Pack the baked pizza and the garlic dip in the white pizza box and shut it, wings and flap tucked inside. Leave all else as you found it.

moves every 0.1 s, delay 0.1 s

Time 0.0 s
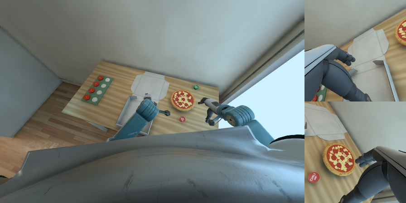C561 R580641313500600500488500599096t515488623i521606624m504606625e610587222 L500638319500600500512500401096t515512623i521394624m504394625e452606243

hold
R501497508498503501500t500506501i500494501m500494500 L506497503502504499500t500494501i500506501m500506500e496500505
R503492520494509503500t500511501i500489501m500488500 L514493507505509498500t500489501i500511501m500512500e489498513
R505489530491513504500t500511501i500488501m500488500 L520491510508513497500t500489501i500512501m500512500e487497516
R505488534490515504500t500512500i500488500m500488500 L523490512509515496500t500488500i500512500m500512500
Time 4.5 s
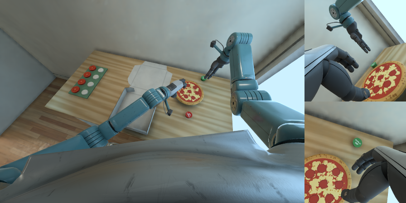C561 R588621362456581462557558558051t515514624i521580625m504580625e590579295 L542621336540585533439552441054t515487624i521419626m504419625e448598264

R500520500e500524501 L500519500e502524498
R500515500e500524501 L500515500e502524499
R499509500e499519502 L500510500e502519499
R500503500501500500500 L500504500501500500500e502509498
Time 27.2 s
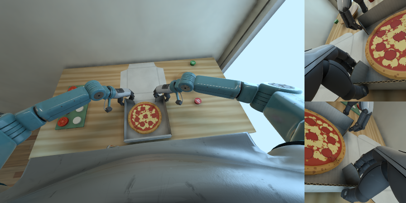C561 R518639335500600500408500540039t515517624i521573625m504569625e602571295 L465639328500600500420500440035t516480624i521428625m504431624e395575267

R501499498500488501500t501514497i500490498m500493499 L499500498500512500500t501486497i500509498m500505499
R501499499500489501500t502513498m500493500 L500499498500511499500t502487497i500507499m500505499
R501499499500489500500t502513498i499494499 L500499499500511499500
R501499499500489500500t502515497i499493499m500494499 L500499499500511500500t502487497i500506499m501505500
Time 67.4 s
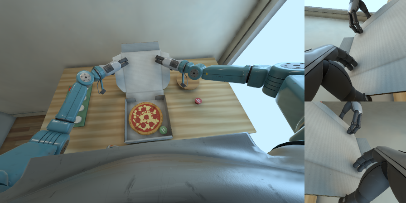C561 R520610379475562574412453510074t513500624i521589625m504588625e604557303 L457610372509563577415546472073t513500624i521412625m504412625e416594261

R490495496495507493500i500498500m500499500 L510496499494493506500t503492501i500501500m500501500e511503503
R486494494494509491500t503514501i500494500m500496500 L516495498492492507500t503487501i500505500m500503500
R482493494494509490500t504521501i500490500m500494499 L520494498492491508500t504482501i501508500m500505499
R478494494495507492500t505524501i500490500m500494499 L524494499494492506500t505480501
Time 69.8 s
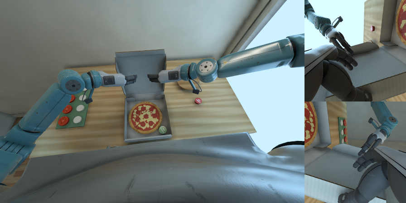C561 R512598340465566566407486465070t516504624i521589625m504589625e610530303 L471597335521566572402515515069t516495624i521411625m504411625e395584253

R507508464503481497500t503510501 L501509464502519504500
R507510465503481497500 L500511465502519504500t502491500
R507512468503480497500t501509500 L499513467502520503500
R507514470503480497500e510520487 L499514470502520503500t501492500
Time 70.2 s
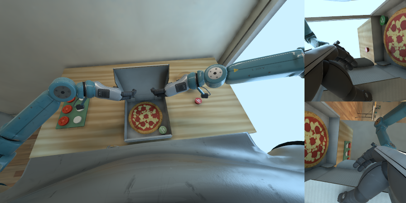C561 R515600325451565558420493440068t518506625i521589625m504589625e617534297 L472600320535565567409507541068t516494625i521411625m504411625e388579247

R507515474503481497500t500509500 L498515473502520504500t501493500
R507516477503481497500t499508500 L497516476502521504500t500494500
R507517479503480497500t498507500 L497517478502521504500
R507518481503480497500t497506500 L497518480503520504500t499495500
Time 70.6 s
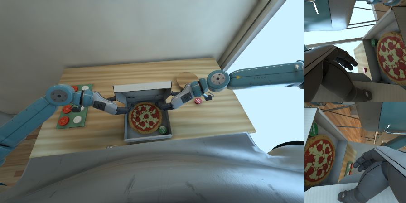C561 R518606313439565546439500421067t518507625i521589625m504589625e621540292 L471606307549565558424500564066t517493625i521411625m504411625e385577244

R507519483503481497500 L496519481503520504500t498496500
R507520484504481496500t496505500 L496520483502520504500
R507521486504480496500t495504500 L496520485502520503500t497497500
R507521488503480496500 L496521487503520503500t496497500
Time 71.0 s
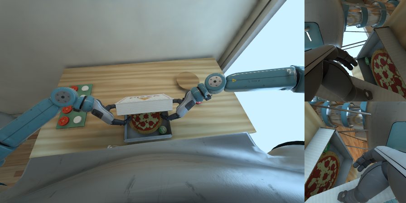C561 R522614304432566532463507407067t519507625i521589625m504589625e620544292 L469614299559567546444493583067t518493625i521411625m504411625e385577244

R507522489503480497500t494504500 L495522488503521504500t495497500
R506523491504480497500t493503500 L495522490502520504500t495497500
R505521493504482497500 L496520493502518503500t494498500
R503517495503486497500t492502499 L498517495502515503500
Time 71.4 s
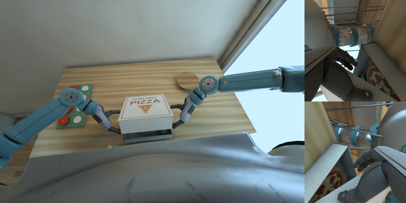C561 R526623299429568516490513401067t518507625i521589625m504589625e616547296 L467623292566569531469487594067t518493625i521411625m504411625e387579246

R501510498501491498500t491502499 L500510498501510502500t493498500
Rt491502499 Lt493499500
Rt491501499
Rt491501500 Lt493499499
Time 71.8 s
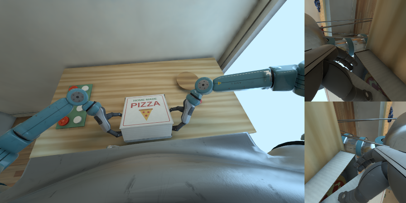C561 R527627297429570508503515401067t517507624i521589625m504589625e613548298 L466627291567570524482484597067t517494625i521411625m504411625e389580248

Rt491501500 Lt493499499
R501499501t490501500 L500499500t496496500i500504500m500504500
R511496503500500500500 L490497499t498491500i500509500m500510500
R519490508499503499500 L483492496t500497500i500503500m500505500
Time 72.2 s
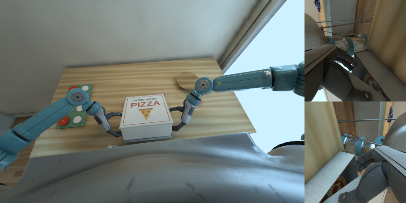C561 R528627297429570508503515401068t515506625i521589625m504589625e614548298 L465627291567570524482484597068t515495624i521412625m504412625e389580248

R519481517496508498500t498500499 L485482489t501493500i500503500m500501500
R515474525493513497500t505498500 L490472483500502500500t501486499i500508500m500503500
R511472528491516496500t507498500e508484495 L495468481t500498500i500503500
R508474528491517496500e505485498 L499468481500502499500t500498500i500504500m500505500
